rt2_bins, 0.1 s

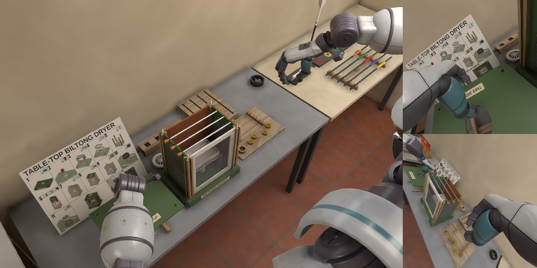R 549 -323 413, 4 3 -100, 84 54 5, 16, tips 21 39 153, 29 76 154, 5 76 154. L 707 345 109, 0 1 -100, -100 -1 0, 63, tips 22 -15 153, 30 -99 155, 6 -99 154. Base. Camera 11 572 1241, 50 -43 -75, -65 -76 0

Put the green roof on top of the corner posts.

0 131 135 127 128 126 126 220 128 128 128 128 128 128 128 128 128 128 128 146 128 128 128 150 128 128 128 128 128 128 128 128 128 128 128 128
